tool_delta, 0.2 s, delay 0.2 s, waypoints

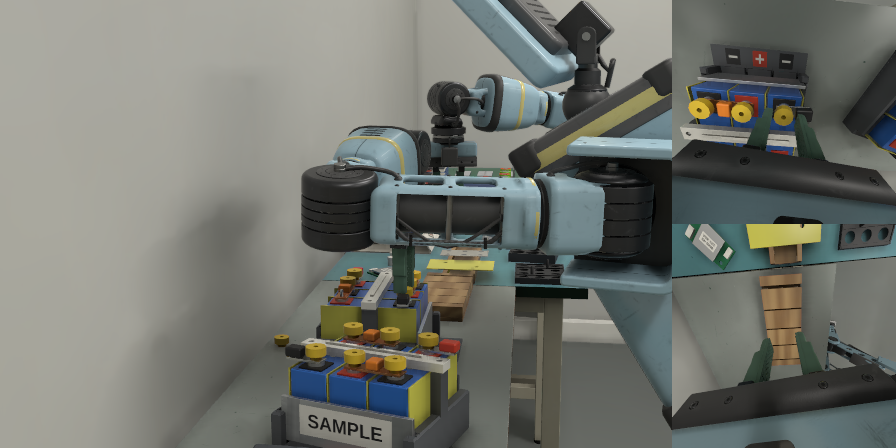R 224 311 1881, 0 100 -1, 100 0 -5, 32. L 101 368 1441, 0 100 0, -34 0 -94, 32. Base. Camera 511, 0 18 98, 100 2 0

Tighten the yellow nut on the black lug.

R499499500 L500499500500500494468 B500500500
